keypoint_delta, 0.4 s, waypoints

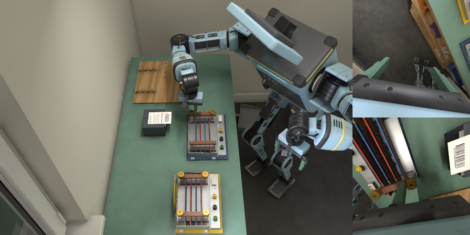R -20 1353 1193, 0 100 1, -99 0 15, 26. L 365 1244 828, 0 100 1, -65 0 76, 110. Base. Camera 1445, -5 76 65, 100 7 0

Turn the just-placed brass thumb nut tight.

R501498500463500490534500510 L500500500500500499500499499 B500500500
